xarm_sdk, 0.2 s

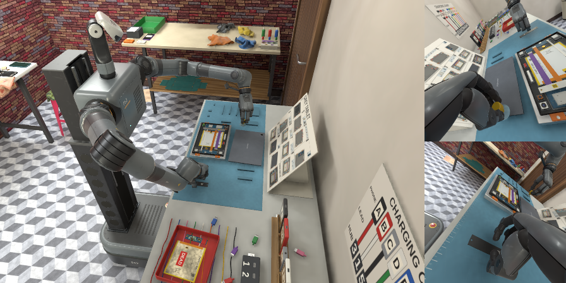R 414 -135 17, 0 0 -100, 19 98 0, 9, tips 18 29 107, 25 64 109, 6 44 74, -13 41 66. L 588 265 80, -1 -4 -100, -32 95 -4, 14, tips 17 -29 123, 25 -59 125, 6 -59 125, -14 -43 56. Base. Camera 608 -926 950, -12 75 -65, 99 14 -1
right.set_servo_cartesian([414.1, -135.0, 16.6, -180.0, 0.1, 168.9])
right.set_gripper_position(78)
right.move_thumb(17.7, 28.5, 107.2)
right.move_index(25.5, 63.9, 109.0)
right.move_middle(5.6, 43.8, 74.5)
right.move_ring(-13.1, 40.5, 66.3)
left.set_servo_cartesian([587.6, 265.2, 80.3, -177.9, -1.1, -161.4])
left.set_gripper_position(120)
left.move_thumb(16.5, -28.9, 123.5)
left.move_index(24.6, -59.4, 125.3)
left.move_middle(5.6, -58.6, 124.6)
left.move_ring(-13.6, -42.9, 55.9)
base.move(0.0, 0.0, 0.0)

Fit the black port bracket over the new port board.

right.set_servo_cartesian([415.1, -134.2, 12.2, -180.0, 0.3, 168.9])
right.set_gripper_position(79)
right.move_thumb(17.6, 28.5, 107.1)
right.move_index(25.6, 64.1, 109.8)
right.move_middle(5.6, 43.7, 74.4)
right.move_ring(-13.3, 40.2, 66.0)
left.set_servo_cartesian([587.9, 265.5, 80.2, -177.9, -1.2, -161.4])
left.set_gripper_position(0)
left.move_thumb(22.2, -62.8, 108.5)
left.move_index(22.6, -38.3, 116.2)
left.move_middle(5.6, -43.6, 116.6)
left.move_ring(-13.6, -42.9, 55.8)
